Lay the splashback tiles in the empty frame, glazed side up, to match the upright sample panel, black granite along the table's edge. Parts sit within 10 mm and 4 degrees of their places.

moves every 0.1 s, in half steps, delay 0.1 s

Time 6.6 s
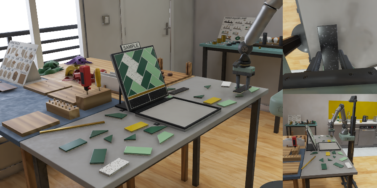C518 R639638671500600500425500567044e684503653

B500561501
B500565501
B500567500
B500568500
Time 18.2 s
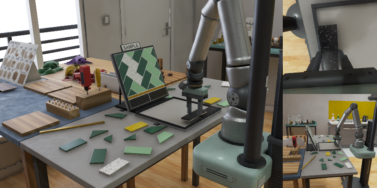C518 R557638580500600500426500567044e577503536

B501519500
B500509500
hold
hold
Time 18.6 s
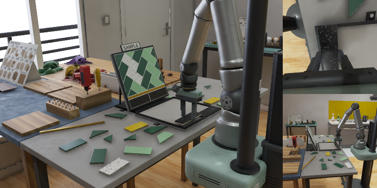C518 R551638574500600500426500567044e571503530

hold
hold
R507498505
R513500510
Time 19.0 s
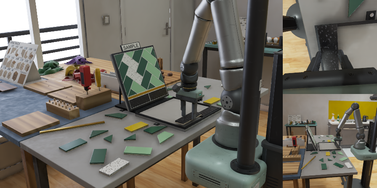C518 R551638574500600500426500567044e571503530

R509506507
R502514502
R500518500
R500518500
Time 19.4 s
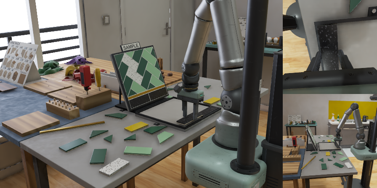C518 R553640575500600500426500567044e571503532

R500512500
R500504498
hold
hold
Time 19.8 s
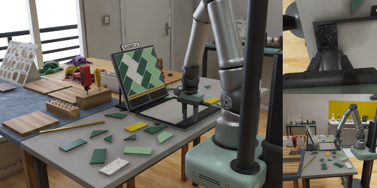C518 R553643575500600500426500567044e569504535

hold
R500500500500500500510
R500500500500500500507
hold
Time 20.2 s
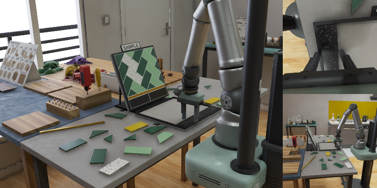C518 R553642575500600500426500567054e569504534

hold
R500492500
R500476500
R490470501
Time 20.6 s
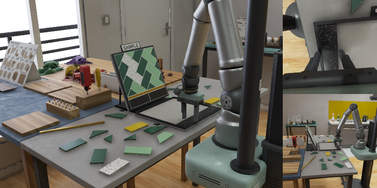C518 R553641575500600500426500567051e570504534

R473474502500504500500
R447484504500508500500
R421492502500510500500
R398498503500512500500
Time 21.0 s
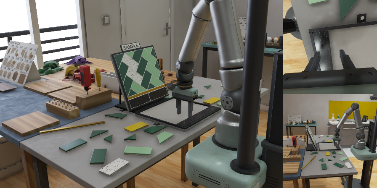C518 R544636576500600500429500570051e570503530

R382500505500514500500
R376500506500514500500
R374502506500514502500
R374502504500516502500
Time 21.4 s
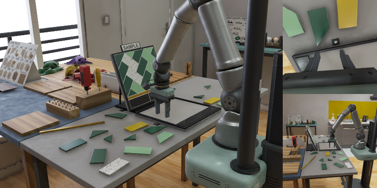C518 R519636577501600500436500577051e558507533

R374500504500516500500
R376500506500514500500
R376500506500514502500
R376500506500516502500e427544503
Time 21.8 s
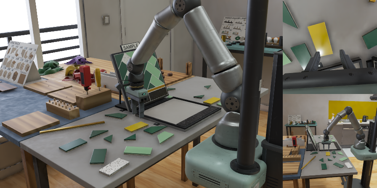C518 R491636578501600500446501584051e543514537

R376500506500516502500
R374502506502514502500
R376504506502514500500
R382510505500514500500
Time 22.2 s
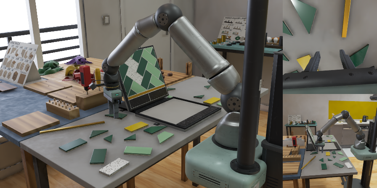C518 R463636579500600500456500590051e527525538

R396518505500512502500
R419520504500510502500
R443518502500508502500
R467512501
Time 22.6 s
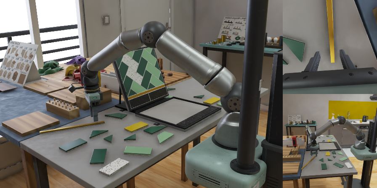C518 R442640580501600499464501593051e513540539

R488504502
hold
hold
hold
R500500500
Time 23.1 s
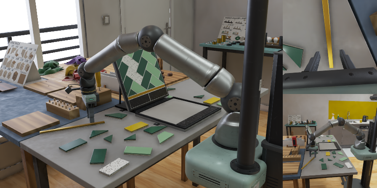C518 R439641580500600500465500594051e511544540

R498500500500500500477
R488502496
R475504490
R456508483
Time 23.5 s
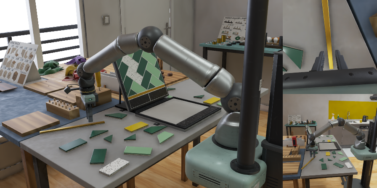C518 R438641579500600499465500594028e510545540

R442510479
R437512476
R441510477
R456508483502502500500
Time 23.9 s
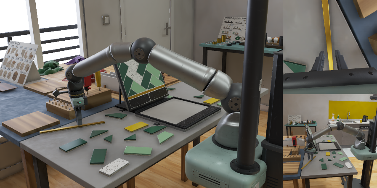C518 R425643575500600499465501594028e504555539

R471506490
R485508494500500500500
R494514499
hold
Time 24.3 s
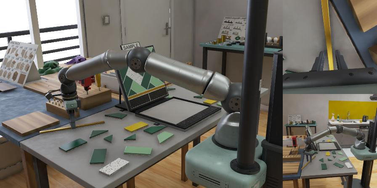C518 R419645572500600500465500594028e500563538

hold
hold
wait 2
R502500500
hold
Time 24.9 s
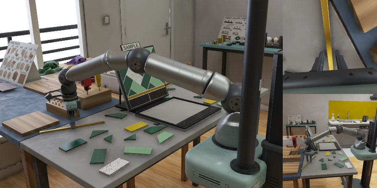C518 R420646573500600500465500594028e500564538

hold
hold
R500500502500500500472
hold
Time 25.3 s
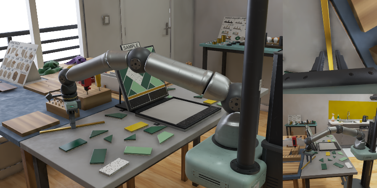C518 R420646573500600500465500594027e500564538

hold
hold
R500492500
R500474500
R508460499
